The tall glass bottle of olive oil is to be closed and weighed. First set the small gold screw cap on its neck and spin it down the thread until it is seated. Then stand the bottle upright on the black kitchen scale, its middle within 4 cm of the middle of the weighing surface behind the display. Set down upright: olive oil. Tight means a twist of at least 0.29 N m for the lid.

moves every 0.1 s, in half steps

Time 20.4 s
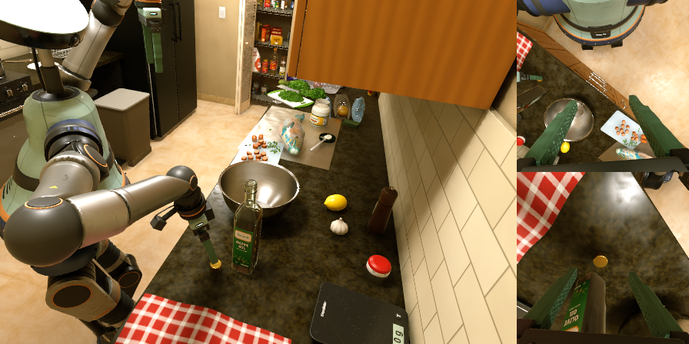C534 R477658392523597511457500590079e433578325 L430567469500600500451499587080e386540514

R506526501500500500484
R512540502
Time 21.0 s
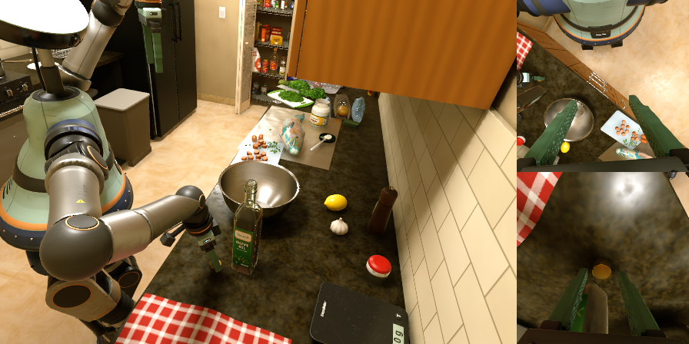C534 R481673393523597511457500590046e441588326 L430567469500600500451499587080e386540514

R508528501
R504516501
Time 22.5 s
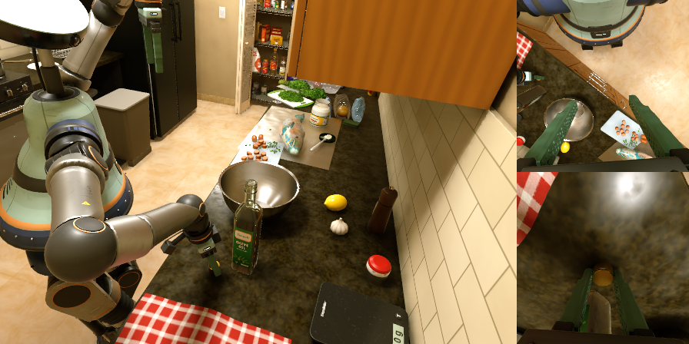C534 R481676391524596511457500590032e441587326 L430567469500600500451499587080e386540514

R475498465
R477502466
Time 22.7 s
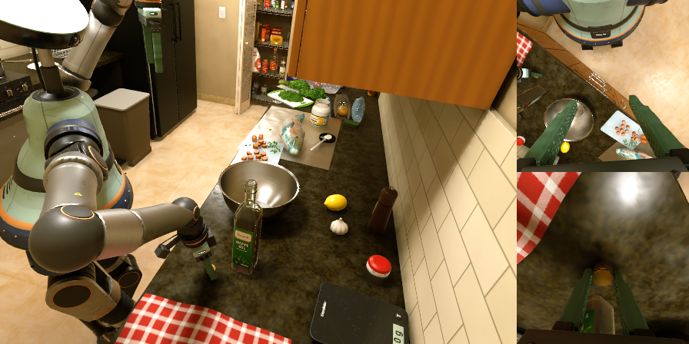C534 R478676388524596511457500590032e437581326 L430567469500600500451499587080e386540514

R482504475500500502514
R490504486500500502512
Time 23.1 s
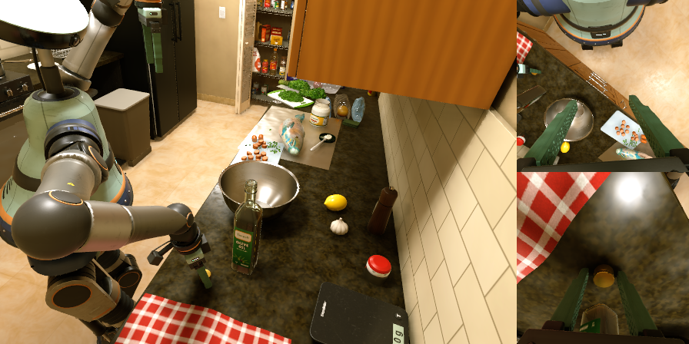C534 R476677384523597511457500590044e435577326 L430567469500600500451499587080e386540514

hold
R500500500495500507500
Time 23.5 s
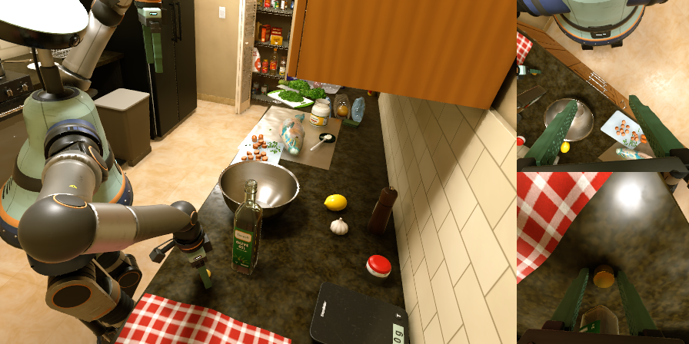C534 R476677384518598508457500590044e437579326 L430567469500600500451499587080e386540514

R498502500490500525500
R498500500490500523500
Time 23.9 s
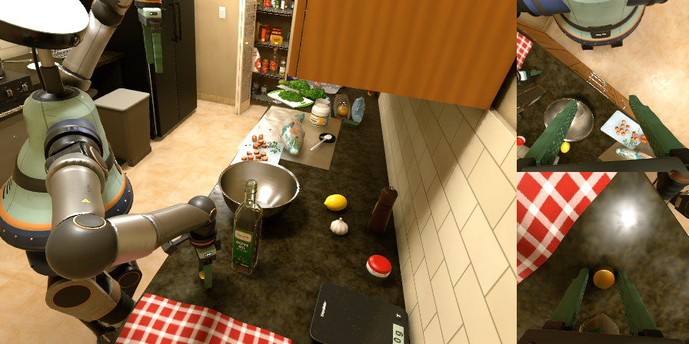C534 R475677384503600502457500590044e442588327 L430567469500600500451499587080e386540514

hold
hold
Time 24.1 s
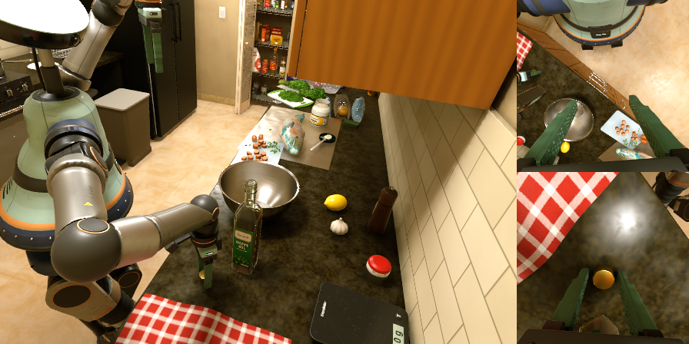C534 R475677384500600500457500590044e443589327 L430567469500600500451499587080e386540514

R500502500500500500460
R500502500500500500460
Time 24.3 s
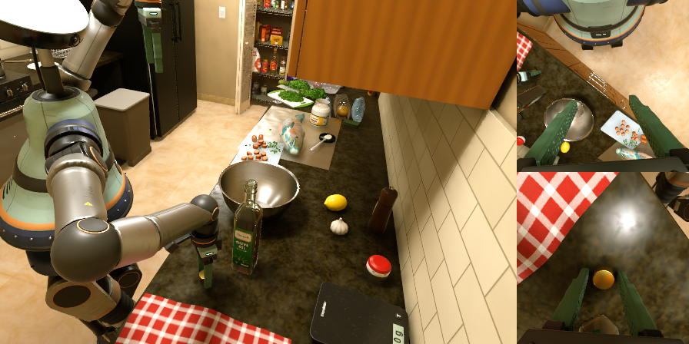C534 R475677384500600500457500590043e443589327 L430567469500600500451499587080e386540514

R502500500500500500461
hold
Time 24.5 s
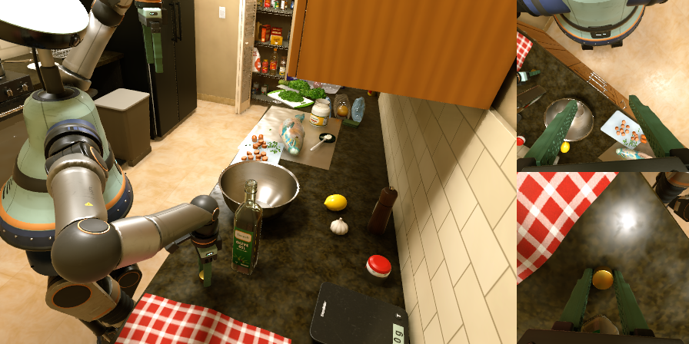C534 R475677384500600500457500590032e443589327 L430567469500600500451499587080e386540514

R500500500
hold
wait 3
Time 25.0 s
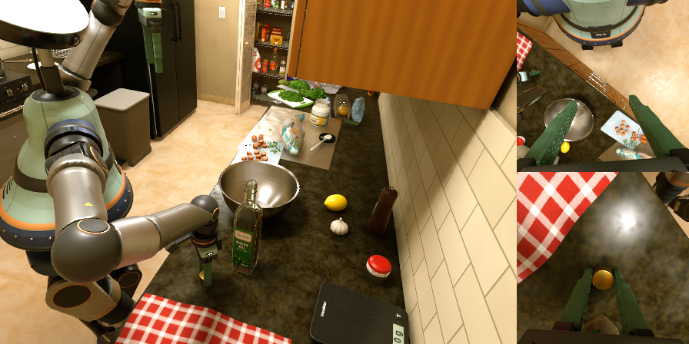C534 R475678384500600500457500590032e443589327 L430567469500600500451499587080e386540514

R500480500 L508508491495492505500e504498490
R500458500 L517516481490484511500e509500483
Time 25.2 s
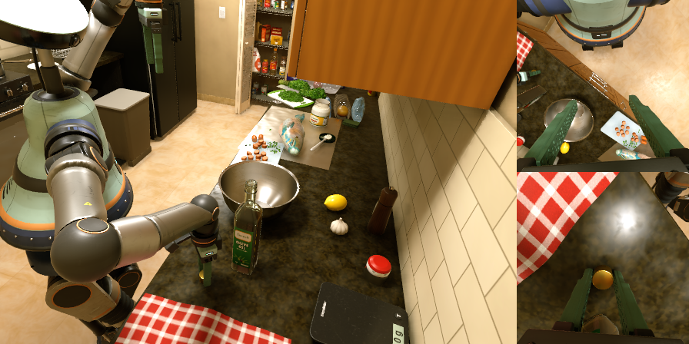C534 R475676384500600500457500590032e442588327 L431568468498600499449500586080e387540513

R500434498500502500500 L529524470485474518500e526510478
R500416500 L539530460480464523500e544522479
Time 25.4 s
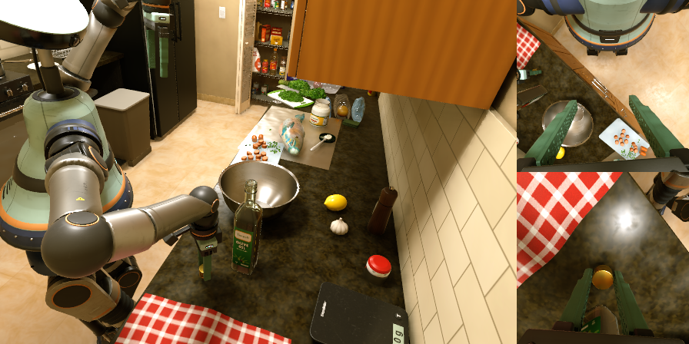C534 R475669384500600500457500590032e440585326 L434570465492599493441501581080e389541511

R500406500500502502500 L546536455476460524500e549530484
R502402500500504502500 L549538451472458524500
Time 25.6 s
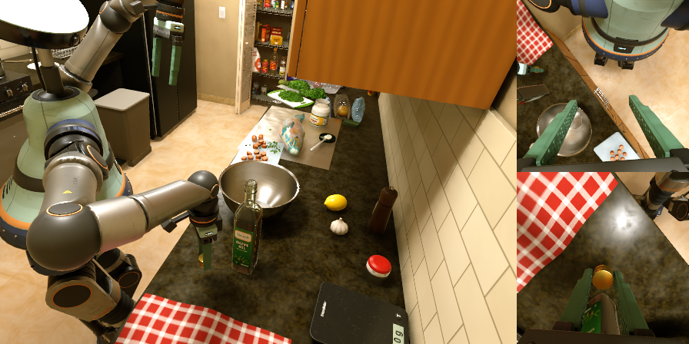C534 R475658384500600500458500591032e437581326 L439574460484597482429501570080e395544509

R504402501 L549536451470458523500
R504398503500502500500 L551536450468458521500
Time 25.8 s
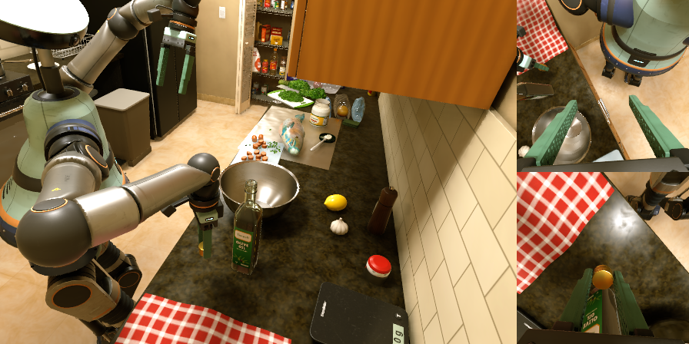C534 R476647384500600500459500591032e435579326 L444578454480593469418502558080e400549509

R506400503500502500500 L553536450469458517500
R508400503 L555536450467456515500
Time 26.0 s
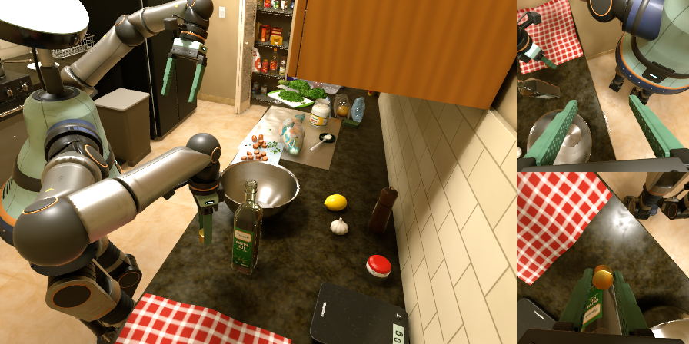C534 R476636384501600500460500592032e435579326 L450582449479587455410502544080e404553510

R510398504500504502500 L557534451464456512500
R512398504e513464518 L559534451462458510500
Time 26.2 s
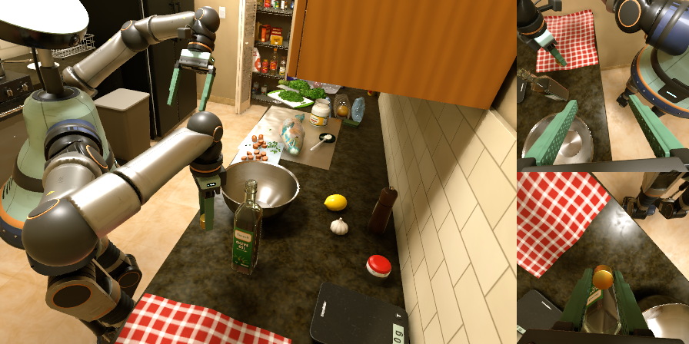C534 R477625385500600500461500592032e438579327 L456586443484579441404501528080e406557514

R512400504500504500500e496432526 L559532451461458506500
R511402506500504500500e489424531 L558530453461458502500
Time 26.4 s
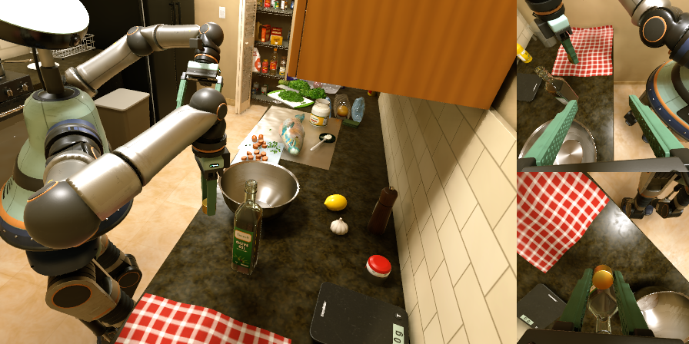C534 R478617385500600500461500592032e437572329 L461589439489572431401501517080e407562518

R522404512500504500500e493420541 L562532456462456500500
R539414521 L564532456462456498500
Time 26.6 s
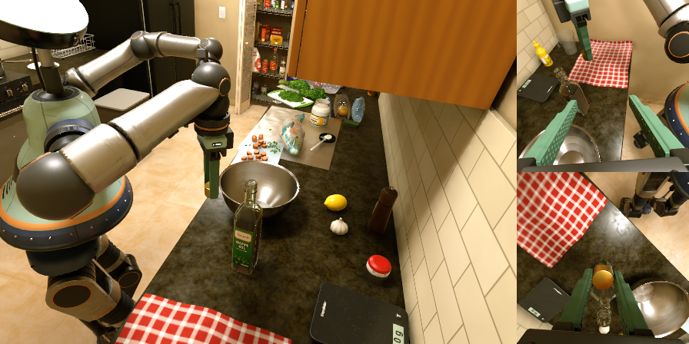C534 R480603387500600500463500593032e436563334 L469593433504558419400501495080e408566522

R559444534500502500500 L564530458463458494500
R576474543 L562530458463458490500
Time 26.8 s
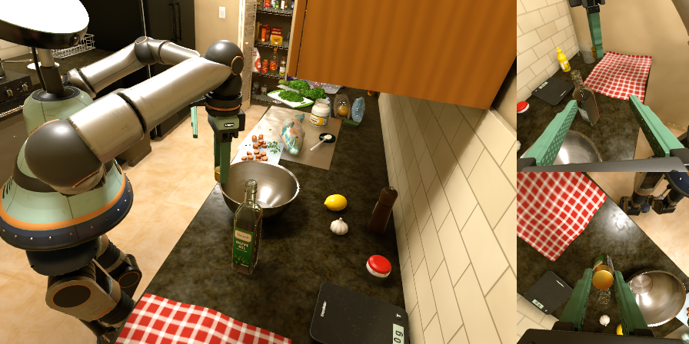C534 R484597389500600500463500593032e439555341 L474596429515549414401501483080e409571525

R580500542500504498500 L559530461465460488500
R569520536 L552526468471464489500
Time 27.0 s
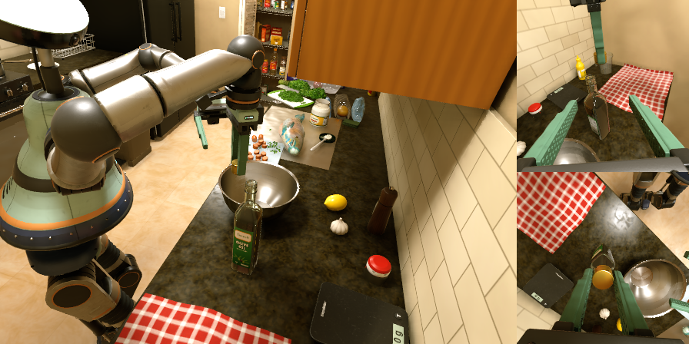C534 R495596396499600499464500593032e444552349 L483600424534533412407501464080e411577526

R541530521 L538518476479472490500
R517532507 L523510484485482493500
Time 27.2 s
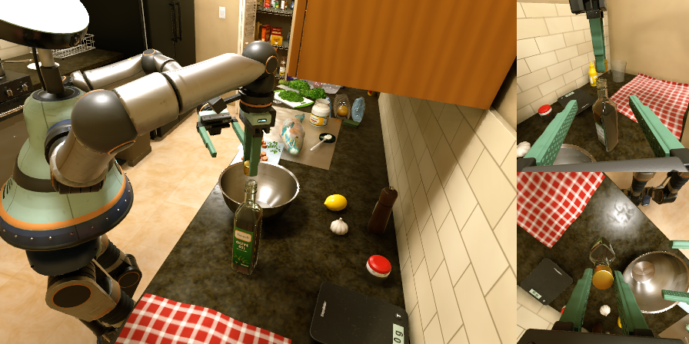C534 R500599399500600499465501594032e447551352 L487602421544525414411500454080e413580525

R504520501 L510504491492492497500
R500508500 L503502496498496498500
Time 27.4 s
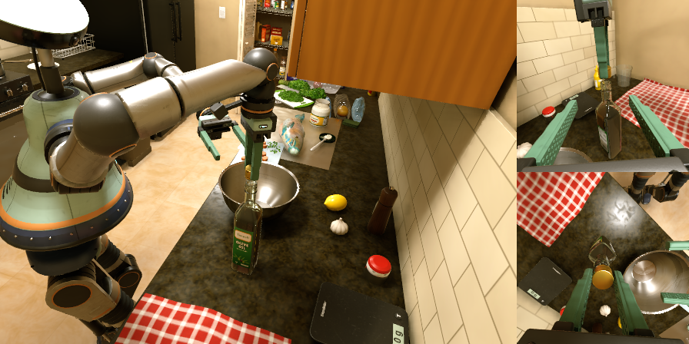C534 R501601399500600500465500594032e447552351 L488603420547521415413499451080e413582525

hold
hold
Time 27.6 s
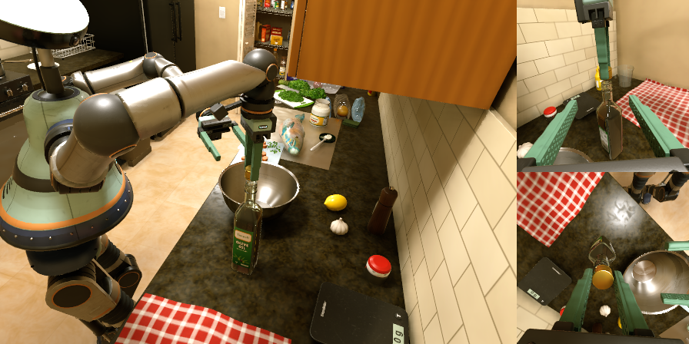C534 R501601399500600500465500594032e447552351 L489603420549521415413500450080e413582525

hold
R500504498
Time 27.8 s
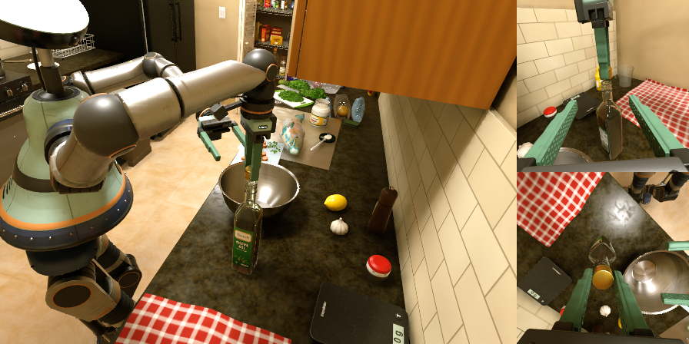C534 R501601399500600500465500594032e447552351 L489603420549521415413500450080e413582525

R501508496
R501510496
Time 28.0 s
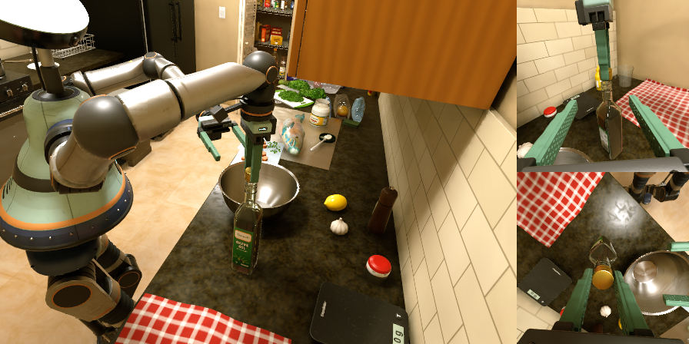C534 R501602398500600500465500594032e447553351 L488603420549521415413500450080e413582525

R503510496
R500510498
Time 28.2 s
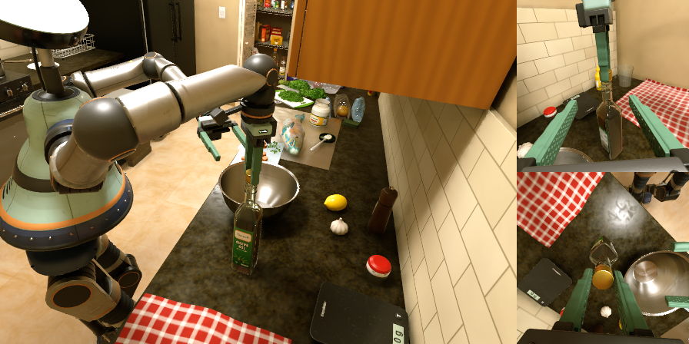C534 R501603398501600500465500594032e447553350 L488603420549521415413500450080e413582525

R500510500
R500508500
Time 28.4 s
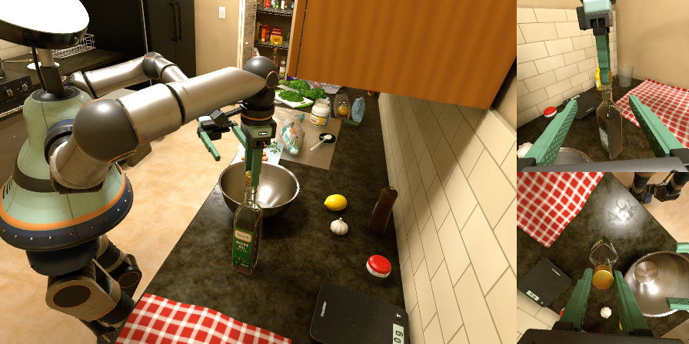C534 R501605398500600500465500594032e447553350 L488603420549521415413500450080e413582525

R500510500500502502500
R500510500500508500500
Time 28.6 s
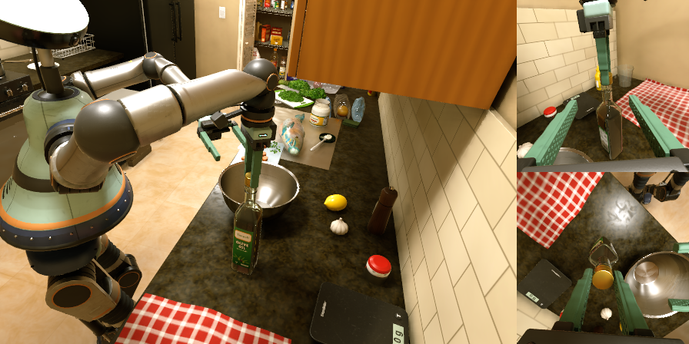C534 R501605398500600500466500594032e448554350 L488603420549521415413500450080e413582525

R500510500500516500500
R500510500500522500500
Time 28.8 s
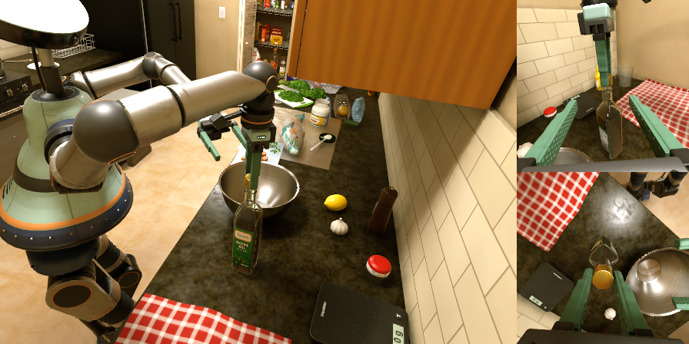C534 R501607398500600500473500596032e448554350 L488603420549521415413500450080e413582525

R500508500500526500500
R500506500500530500500
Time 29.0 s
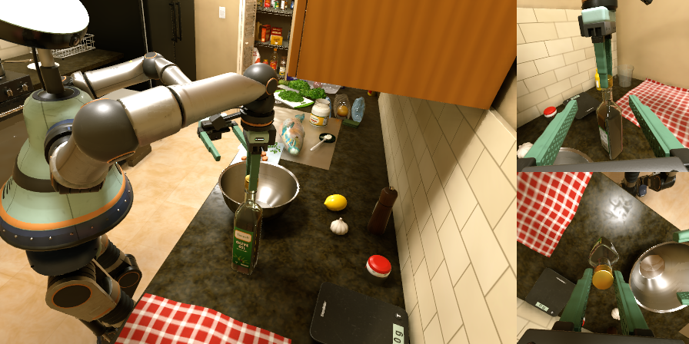C534 R501608398500600500483500599032e447553350 L489603420549521415413500450080e413582525

R500506500500534500500
R500508502500536500500
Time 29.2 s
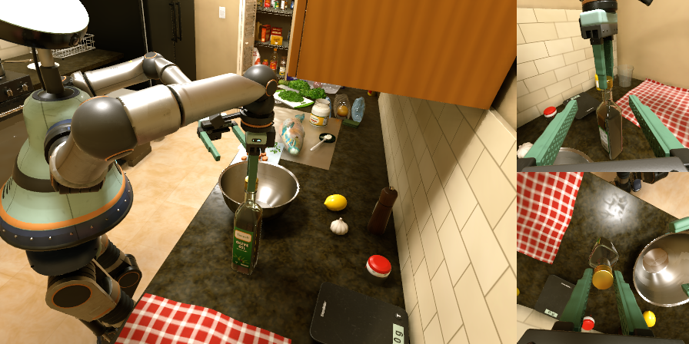C534 R501608398500600500493500600032e447553350 L488603420549521415413500450080e413582525

R500510500500536500500
R500510500500538500500
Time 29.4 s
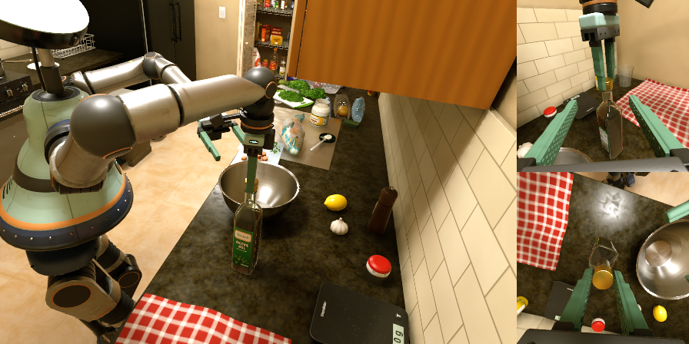C534 R501609398500600500507500600032e447552351 L489603420549521415413500450080e413582525

R500510500500538500500
R500512500500536500500
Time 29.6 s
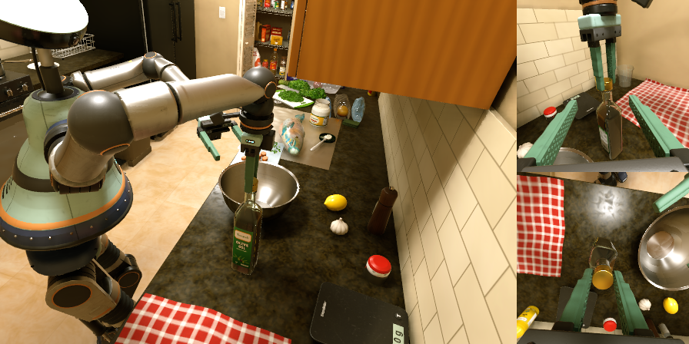C534 R501609398500600500522500598032e446551351 L488603420549521415413500450080e413582525

R500512498500532502500 L502500500
R500512498500520502500
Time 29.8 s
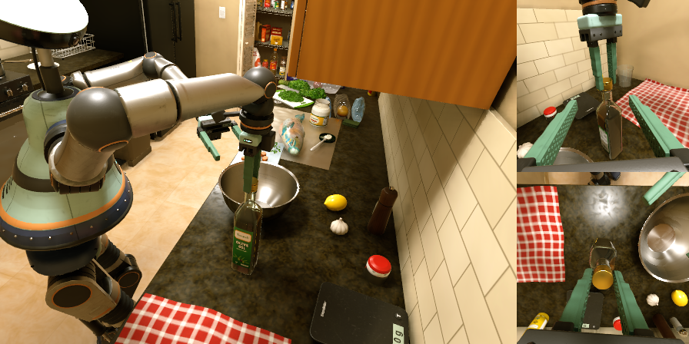C534 R501609398500600500536500593032e446550352 L488603420549521415413500450080e413582525

hold
hold
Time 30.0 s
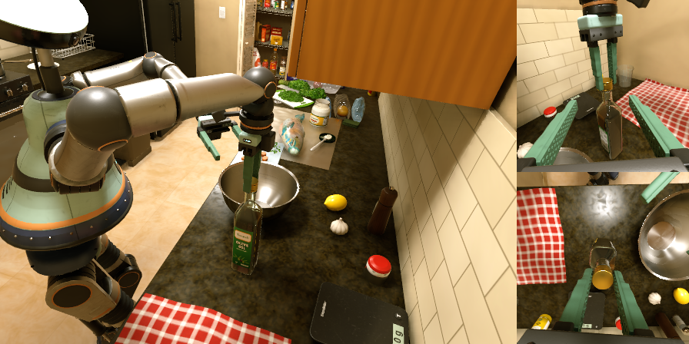C534 R501609398500600500537500593032e445550352 L488603420549521415413500450080e413582525

R500512498500504500500
R500512500500528500500
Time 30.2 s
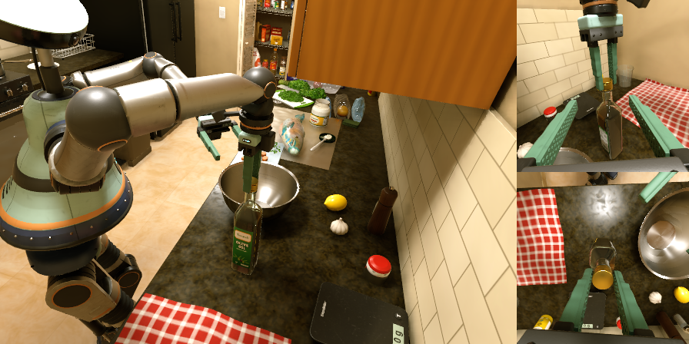C534 R501609398501600500540499591032e445550352 L488603420549521415413500450080e413582525

R500512500500554502500
R500512500500574502500
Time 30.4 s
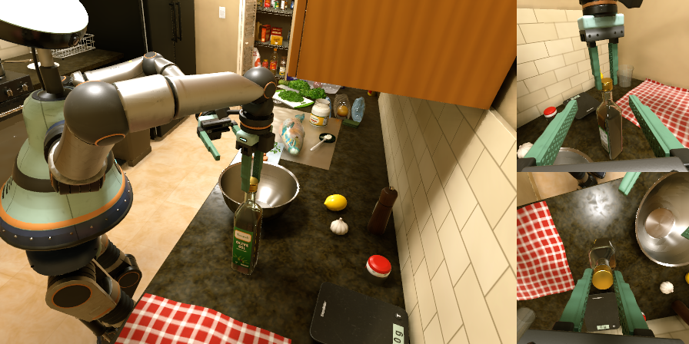C534 R501609398501600500561499579032e444549353 L488603420549521415413500450080e413582525

R500512500500584502500
R500510500500590502500
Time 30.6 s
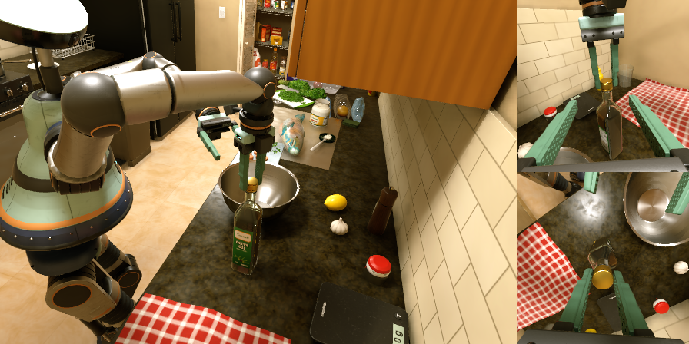C534 R501609398501600500583499555032e443546355 L488603420549521415413500450080e413582525

R500512500500592502500
R500512500500592502500
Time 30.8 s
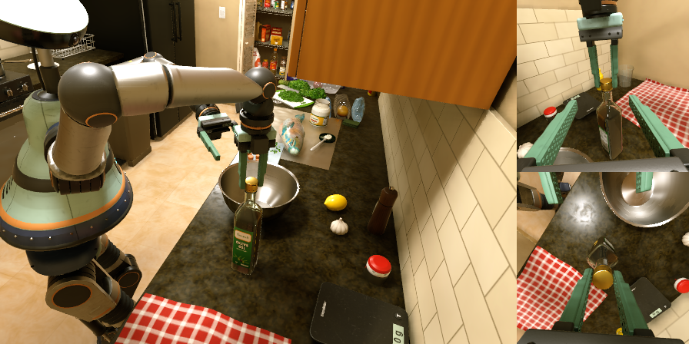C534 R501609398501600500597499523032e442544358 L488602420549521415413500450080e413582525

R500512498500590502500
R500512498500590502500
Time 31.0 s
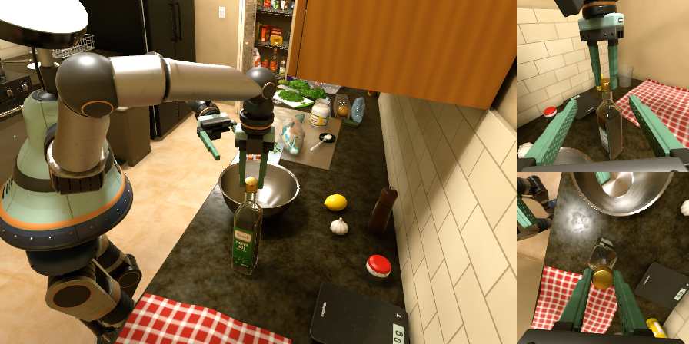C534 R501609398501600500599499489032e440541361 L488602420549521415413500450080e413582525

R500512498500590502500
R500514498500590502500
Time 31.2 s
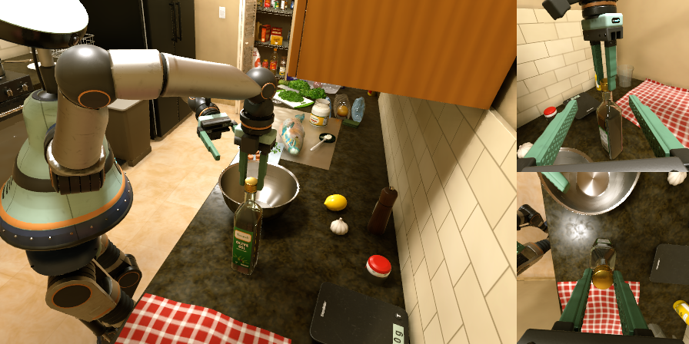C534 R501609398501600500590499457032e439539363 L488602420549521415413500450080e413582525

R500514498500590502500
R500512498500592502500
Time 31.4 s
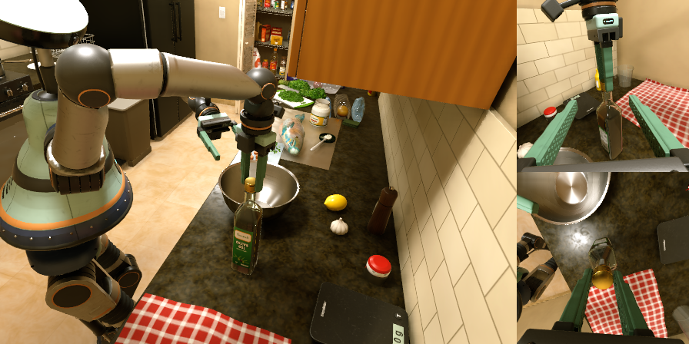C534 R501609398501600500576499435032e439539364 L488602420549521415413500450080e413582525

R500512498500592502500
R500512498500592502500
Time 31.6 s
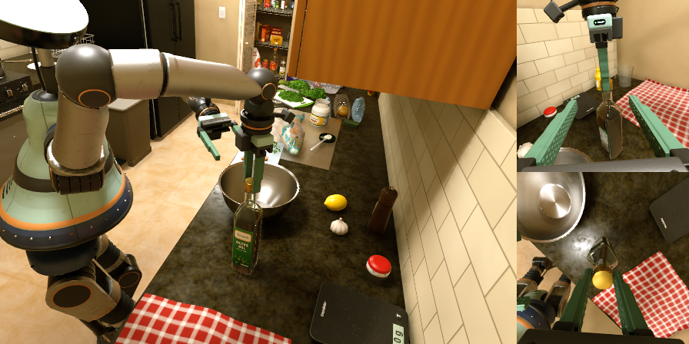C534 R502610398501600500542500409032e439539364 L488603420549521415413500450080e413582525

R500512498500592502500
R500512498500590502500
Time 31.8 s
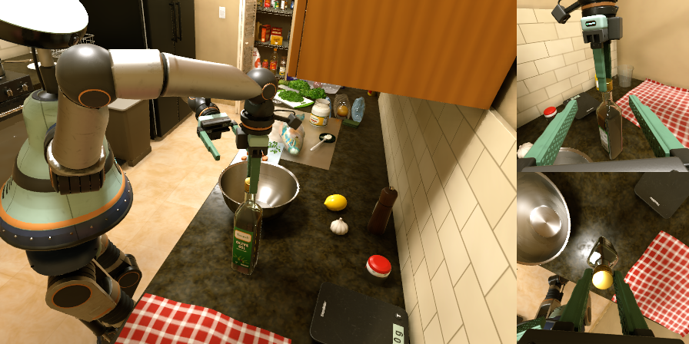C534 R502610398501600500517500401032e439539364 L488602420549521415413500450080e413582525

R500512498500590502500
R500514498500592502500
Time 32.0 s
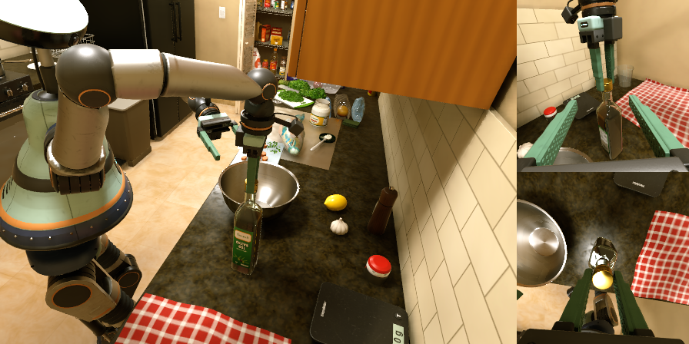C534 R502610398501600500483500401032e439539364 L488602420549521415413500450080e413582525

R500512498500592502500
R498512498500590502500
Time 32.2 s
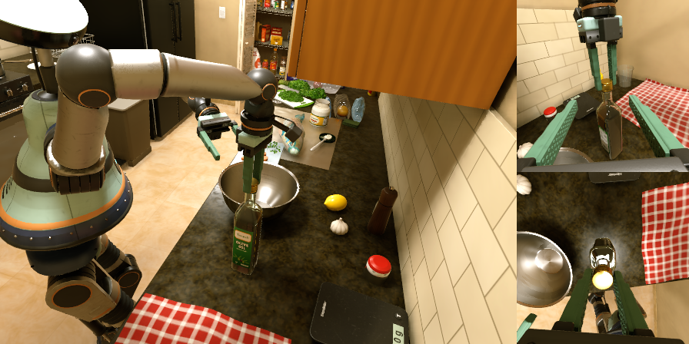C534 R502610398500600500444500417032e439539364 L488602420549521415413500450080e413582525

R498512498500590502500
R498512498500592502500
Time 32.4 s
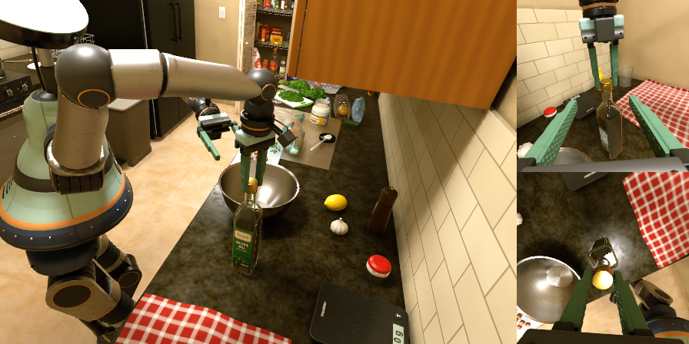C534 R501610398501600500419500441032e439539364 L488602420549521415413500450080e413582525

R498512498500590502500
R498512498500588502500
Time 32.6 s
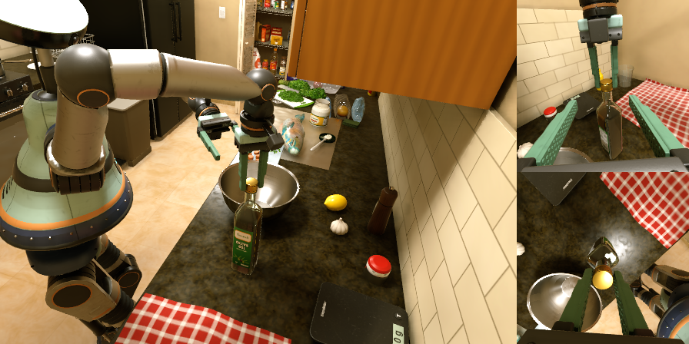C534 R501610398501600500407500464032e439539364 L488602420549521415413500450080e413582525

R498512498500574502500
R500514500500554502500
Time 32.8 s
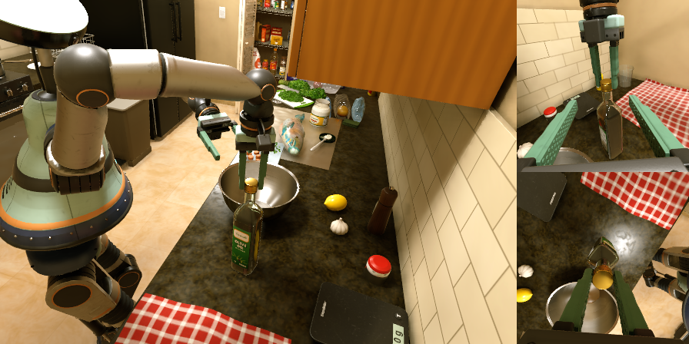C534 R501610398501600500400501491032e439539363 L488602420549521415413500450080e413582525

R500514500500530502500
hold
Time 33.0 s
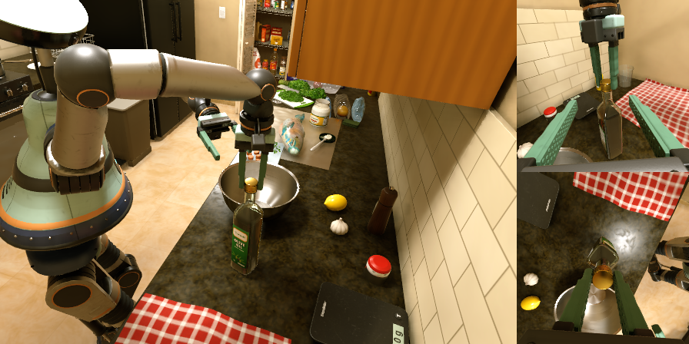C534 R501610398501600500400501504032e439539363 L488602420549521415413500450080e413582525

hold
Re506510489 L511514486
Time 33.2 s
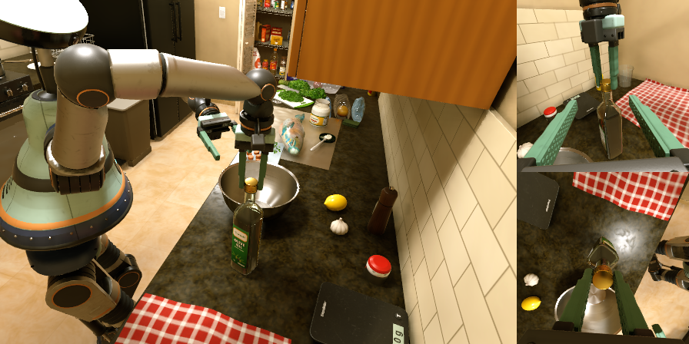C534 R501610398501600500400501504032e439539363 L488603420549521415413500450080e413582525

L519526473502502500494
L528540456504502503500
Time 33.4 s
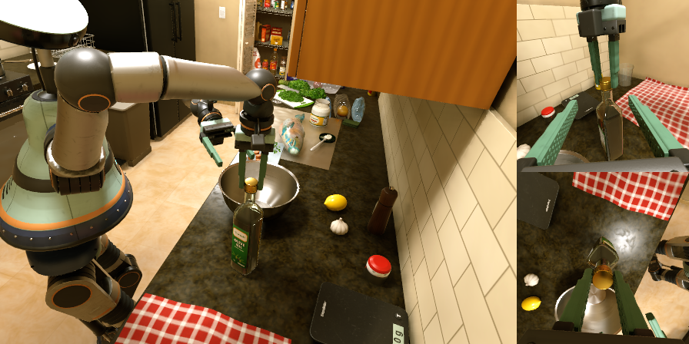C534 R501610398501600500400501505032e439540362 L491606416548522415413500451074e415584522

L535550447504500503490
L536550443
